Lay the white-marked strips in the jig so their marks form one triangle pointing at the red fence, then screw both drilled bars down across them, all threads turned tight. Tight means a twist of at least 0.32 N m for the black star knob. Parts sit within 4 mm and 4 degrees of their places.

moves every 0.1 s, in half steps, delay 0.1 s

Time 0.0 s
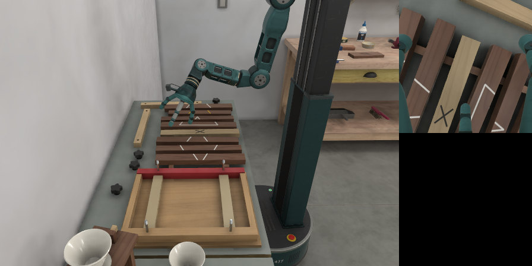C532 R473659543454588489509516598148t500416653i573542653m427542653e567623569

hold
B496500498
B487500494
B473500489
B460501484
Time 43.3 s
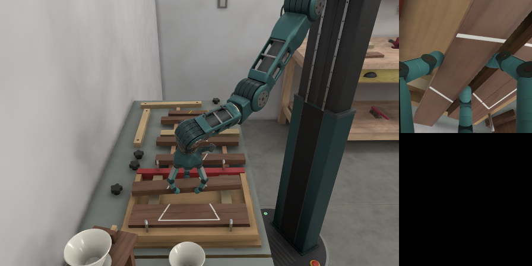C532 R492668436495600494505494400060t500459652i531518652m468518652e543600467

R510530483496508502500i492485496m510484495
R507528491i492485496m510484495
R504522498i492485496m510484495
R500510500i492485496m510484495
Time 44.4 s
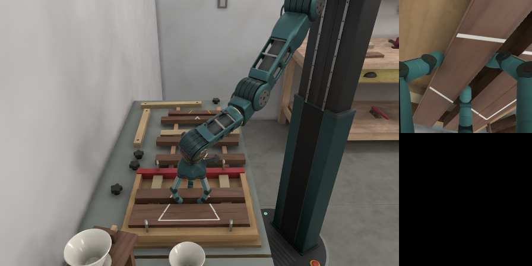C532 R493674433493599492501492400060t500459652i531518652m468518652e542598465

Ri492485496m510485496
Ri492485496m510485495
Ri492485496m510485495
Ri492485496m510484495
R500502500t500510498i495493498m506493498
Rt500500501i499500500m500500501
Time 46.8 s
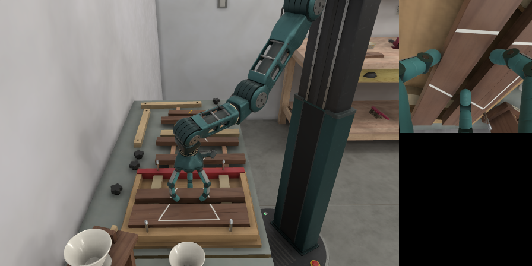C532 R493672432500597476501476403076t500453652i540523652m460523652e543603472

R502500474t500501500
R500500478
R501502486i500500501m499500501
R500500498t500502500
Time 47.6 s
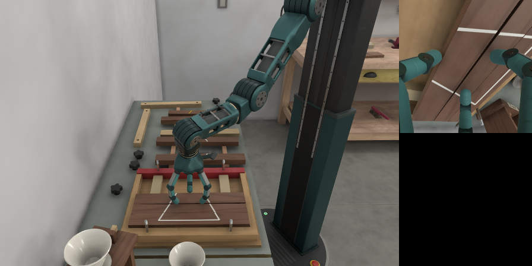C532 R493668428500597476501476403075t500455652i540523653m460523653e542601469

R500496502
hold
hold
hold
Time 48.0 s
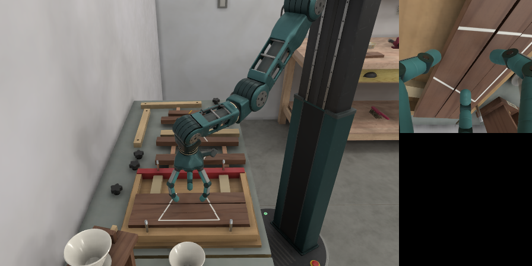C532 R493667428500597476501476403076t500454652i540523653m460523653e542601469

R500500522497496514500t500503500i497498500m503498500
R502498546493492533500t500505500i495497500m505497500
R509498571494486545500t500505500
R510496587497482553500t500501500
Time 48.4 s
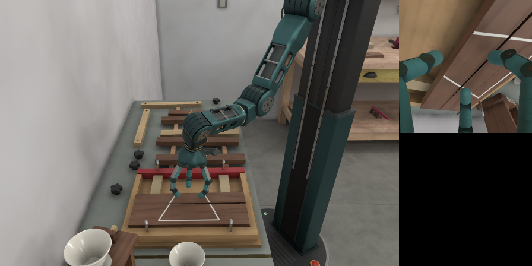C532 R493667434487595473509474404069t500458652i536521653m463521653e549608475

R510496602501480554500t500501500
R509498616509478553500t500504500i495497499m505497499
R506498628519474550500t500510498i488493497m512493497
R507498634526472542500t500501500i501500500m501500500
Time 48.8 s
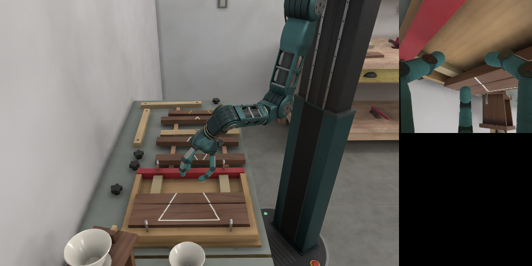C532 R494666461453584472536489407055t500463652i530517652m469518652e578624502

R507500634531474529500i504502501
R507504634536474517500
R505506632541472504500m497502500
R504506630541470490500
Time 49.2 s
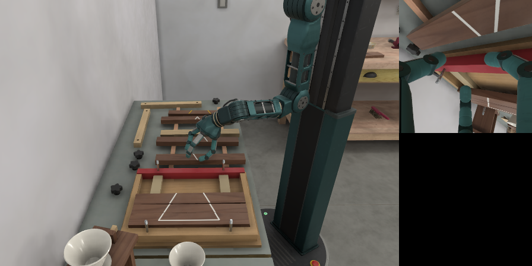C532 R495666486447582480552514416061t500461652i533519653m467519652e592624512

R504508628538470478500
R505508620533472467500
R504506606528472461500
R504508582520476462500
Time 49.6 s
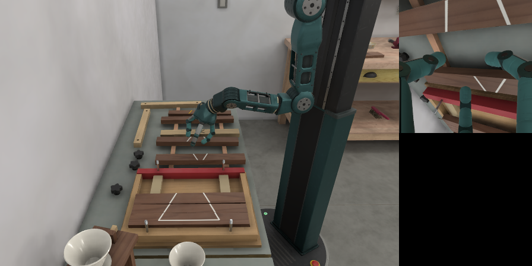C532 R497668515470595494575520436062t500461652i534520653m466520652e593624509

R504510558513482467500
R501506530508490481500
R501500510
hold
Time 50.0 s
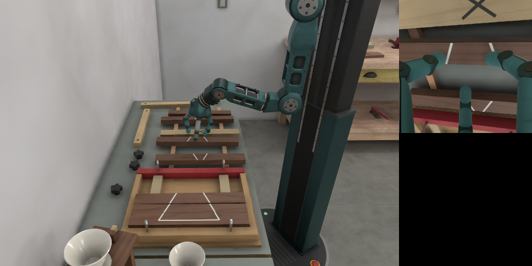C532 R497670523485599498582512444062t500461652i534520653m466520652e586624509

hold
R500500500500500500500
hold
R499506508501498494500
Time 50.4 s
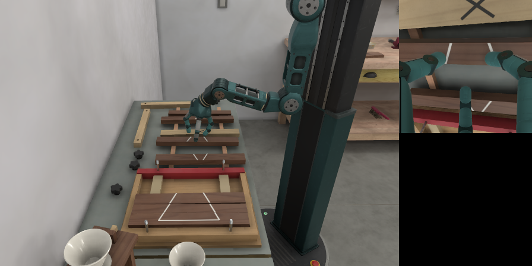C532 R498669523485599498582512444062t500461652i534520653m466520652e586624509

R500512520502494484500
R500522526502492478500
R500532522502492480500
R501534514503496488500
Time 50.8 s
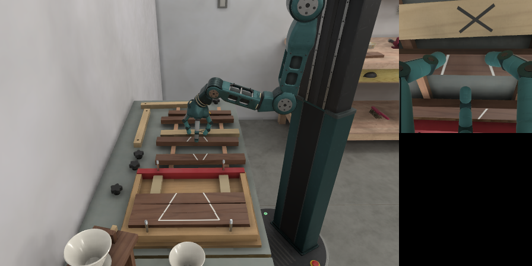C532 R498673527496600499585503448062t500461652i534520653m466520652e581624509

R501530506
R502518502500500500500
hold
hold
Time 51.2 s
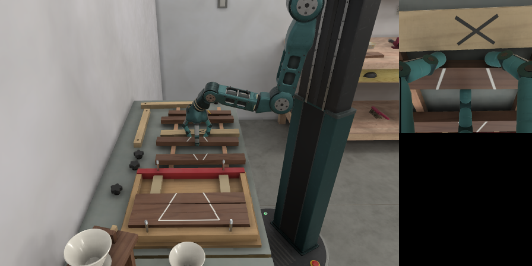C532 R498678529500600500586500449062t500461652i534520653m466520652e579624510

R498500500
Ri499500500
Rt500506500i494497500m505497500
Rt500512500i490494500m510494500
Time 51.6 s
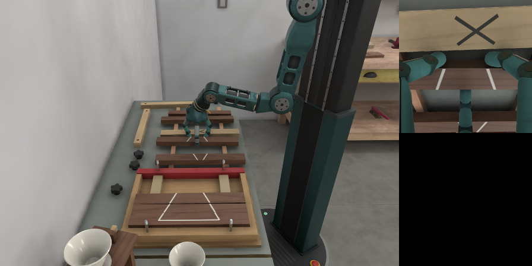C532 R498678529500600500586500449062t500461652i533519653m466520652e579624510

Rt500511500i490495500m510494500
Rt500499500i495497500m499501500
Rt500503499i497498499m503498499
Rt500510497i490494496m512493496
Rt500516495i483490493m520488493
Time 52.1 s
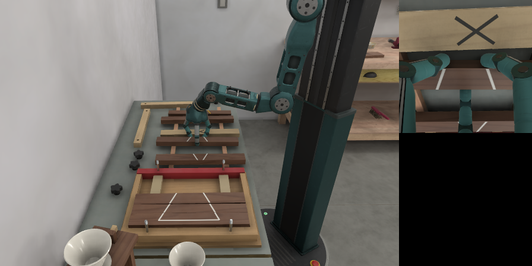C532 R498678529500600500586500449052t500467653i528516653m468519653e579624510

Rt500517494i479488490m524486490
Rm523487491
hold
Ri483490492
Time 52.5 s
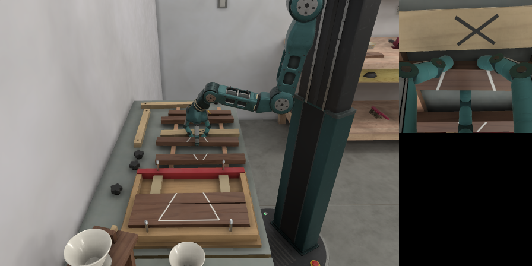C532 R498678529500600500586500449045t500472652i524514652m468519653e579624510

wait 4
R500498498
hold
hold
R500496500
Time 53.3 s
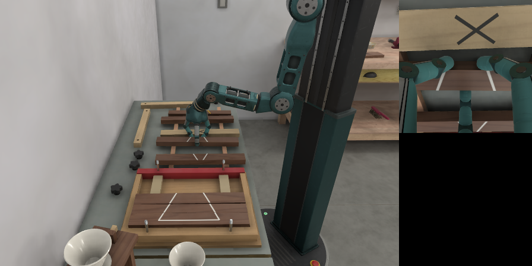C532 R498678528500600500586500449045t500473652i523513651m468519653e579624510

R500476500
R499454492
R496442462
R495440428
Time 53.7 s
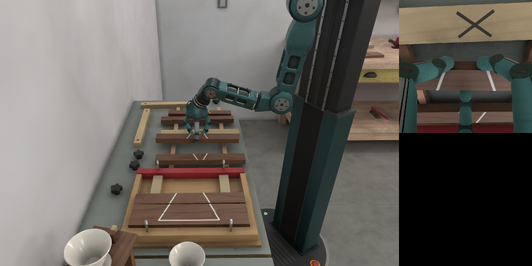C532 R498672527500600500586500449045t500473652i523513651m468519653e579624510

R493450402
R492462390
R491468388
R491470388
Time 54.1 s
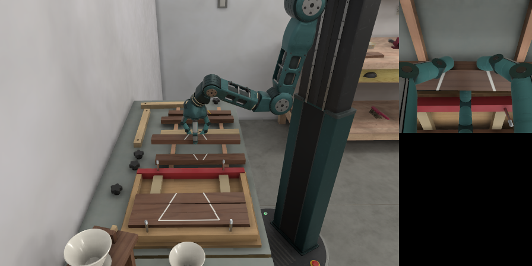C532 R496661503499600501586501449045t500473652i523513651m468519653e574623506

R491474388500498498500
R491476386
R491480384
R491490386
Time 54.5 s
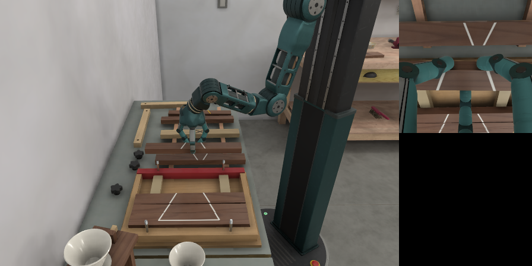C532 R495657482500600501586500450044t500473652i523513651m468519653e567622500

R492512394
R493530404
R495538428
R497532452
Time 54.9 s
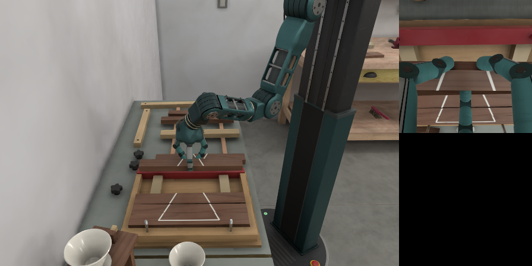C532 R493662458501600501586500450044t500473652i523513651m468519653e559617488

R500518478
hold
R500500502
hold
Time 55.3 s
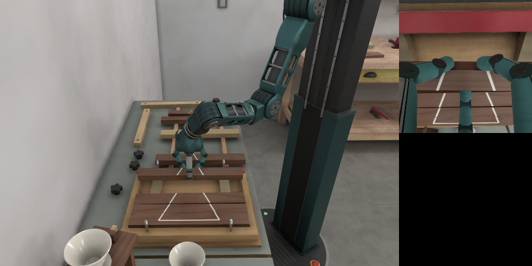C532 R493664455500600501586500450044t500473652i523513651m468519653e559617487

R500500498498498500500
R499508488496498502500
R500520480494498503500
R500532480494498501500
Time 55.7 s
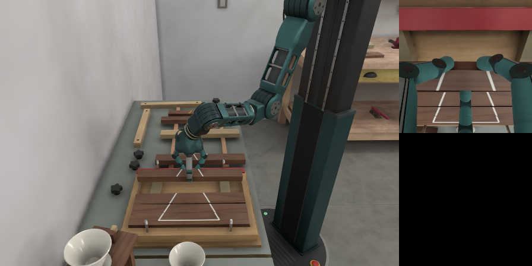C532 R493666453499600498587500451044t500473652i523513651m468519653e559617487

R500538484494498501500
R499532492
R500524498
R500512500
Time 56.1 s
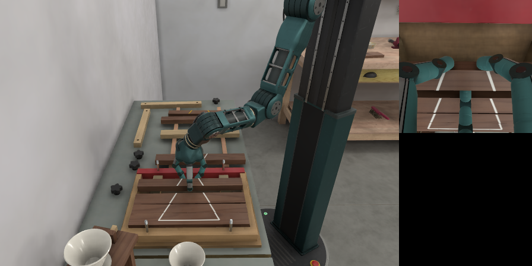C532 R493673451499600496587499452044t500473652i523513651m468519653e559617487

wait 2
R500500502t500512495i484491493
Rt500506497i490494496m518490494
Rt500495500i502501500m507496498
Rt500488501i511506501m499501499
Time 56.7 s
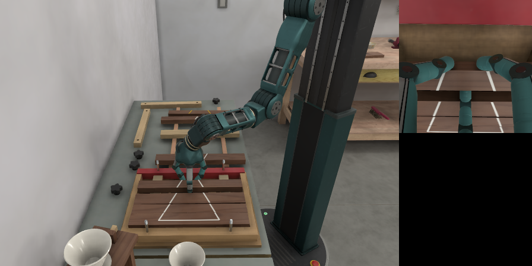C532 R493674451499600496587499452045t500473651i523513651m467519653e560617487

Rt500487501i512507501m498501499
Rt500489501i512507501
Rt500496501i505503501
Rt500501500i501500500
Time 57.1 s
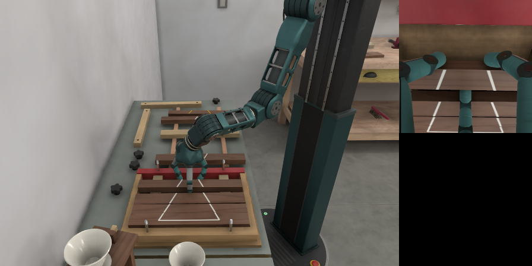C532 R493674451499600496587499452063t500460652i534520652m466520652e560617487

Rt500502500
hold
R500500500498500500500
R500498502488500499500
R500494504476500498500
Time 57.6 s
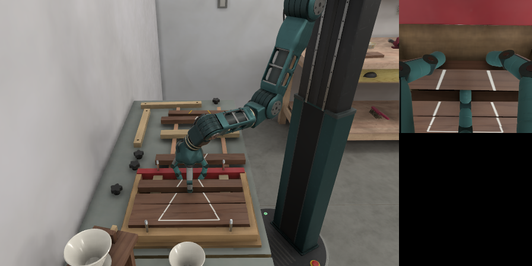C532 R493674451499600494587498452064t500460653i535520652m465520652e560617487

R501492506468500499500
R501494506468502499500
R502496498480502500500
R500498484
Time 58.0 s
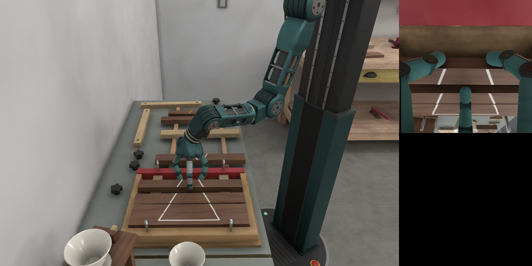C532 R493673451500596472587487453064t500460653i535520652m465520652e564620494

R500500476
R500500476
R500500478
R500500478
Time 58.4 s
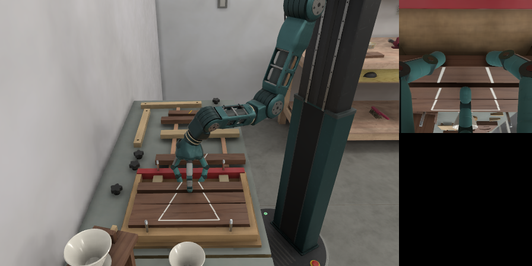C532 R493673447500596472587487453064t500460653i535520652m465520652e563619493

R500500480
R500500484
R499500494
R500496502
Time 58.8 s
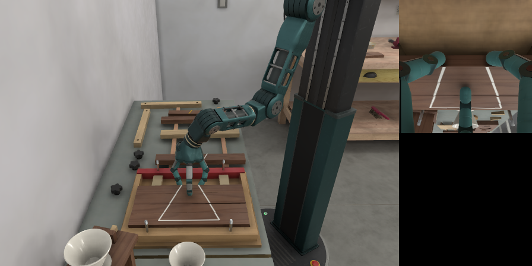C532 R493673443500596472587487453064t500460653i535520652m465520652e561619490

R501482508
R501472508
R499480506
hold
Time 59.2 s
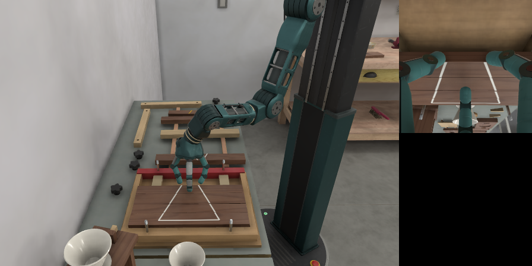C532 R493669444499596472587487453064t500460653i535520652m465520652e561619491

R500498500
hold
R500500504t500497500i502501500m498501500
R504500522501500508500
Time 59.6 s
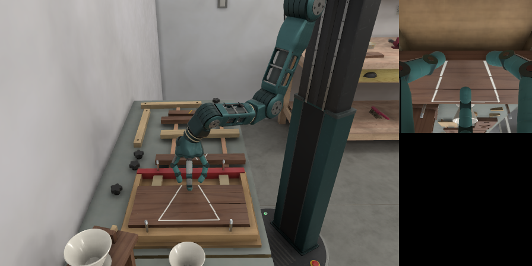C532 R493668445500596472587487453064t500460653i535520652m465520652e561619491

R510498543502502518500
R517496573506504526500
R519494597511504529500
R521496611518502518500
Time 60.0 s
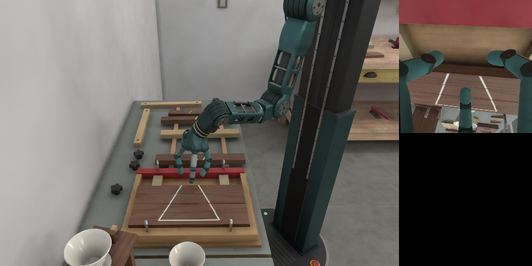C532 R495668456486596475587500451069t500457653i537521652m464521652e570622497

R521502615525502506500
R516508609529500487500
R514512599532500475500
R509512575527500471500
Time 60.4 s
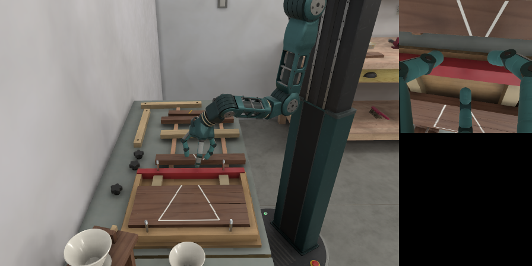C532 R499669483489599496587508452069t500457653i537521652m464521652e580624506

R507512552522500474500
R502506526512500483500
hold
hold
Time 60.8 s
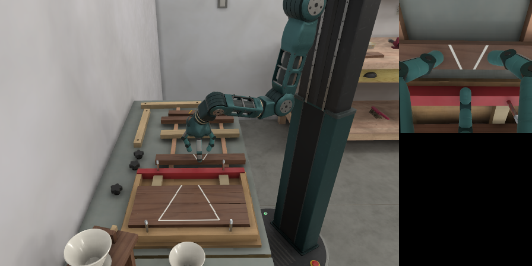C532 R500670491501600506588501452069t500457653i537521652m464521652e576623504

R502500500
R500502502
R501510512505502493500
R502518520511502485500
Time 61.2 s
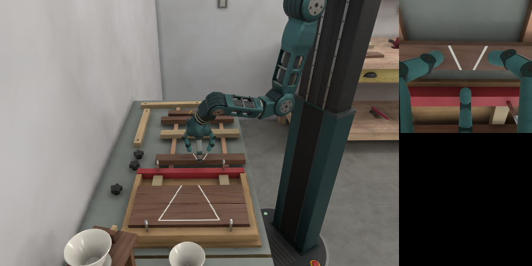C532 R501671491502600506588501452069t500457653i537521652m464521652e575623504

R502530522510502483500
R500536516509500487500
R501534510505500493500
R500524502
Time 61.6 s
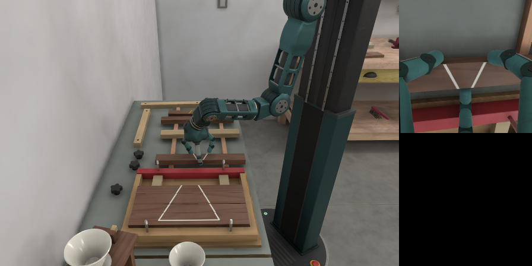C532 R501677495513598513587495451069t500457653i537521652m464521652e571623503

R502514500
hold
hold
hold
Rt500503500i498499500m502499500
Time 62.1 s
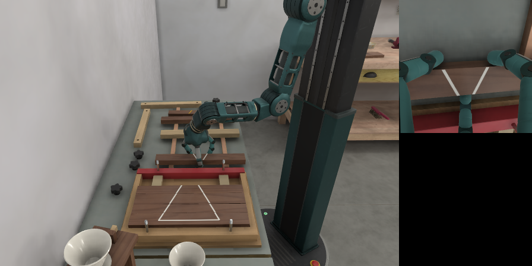C532 R502680495513598514587495451069t500457653i537521652m464521652e571623503

Rt500509500i493496500m507496500
Rt500512500i490494500m510494500
Rt500502499i498499499m502499499
Rt500506497i492495497m509495497
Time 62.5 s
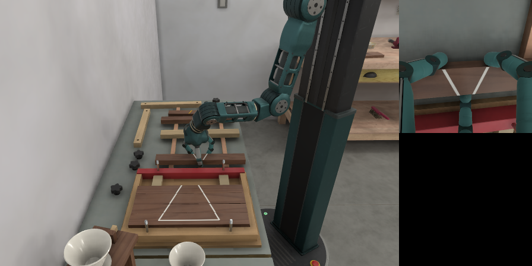C532 R501680496513598514587495451059t500463653i532519653m466520653e571623503

Rt500512495i485491494m517490494
Rt500514495i483490493m520489493
Rt500515496i482490494m521488493
Rm522487493
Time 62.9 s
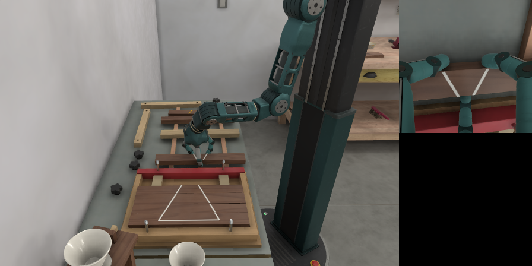C532 R502680496513598513587495451054t500467651i529517651m466520652e571623503

Rt500512497
hold
R500496500i485492495
R498476498500502500500
R493452495498506500500
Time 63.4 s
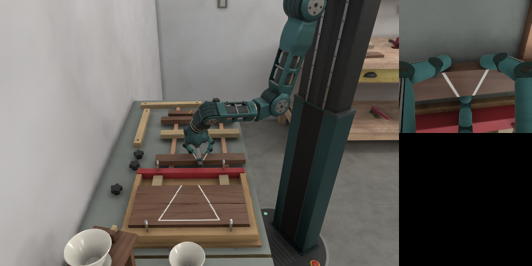C532 R502679496513598513587495451052t500469651i527516651m465520653e571623503

R474426484496522498500i486493495m523487492
R457412472491540495500i486493495
R438418458492556499500t500509497i485493495
R429440453496564504500i485493495
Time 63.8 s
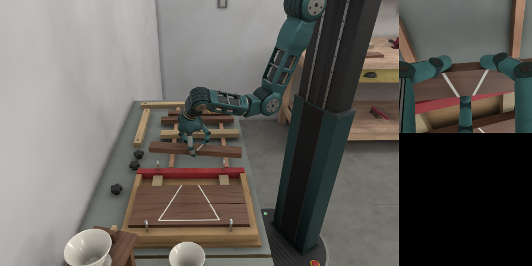C532 R495663491516599506575492434052t500470651i527516651m465520653e562620500

R429462451501568510500i485494495
R433478450504568516500i485494495
R437492452504566520500i485494495
R439498454502566524500i485494495
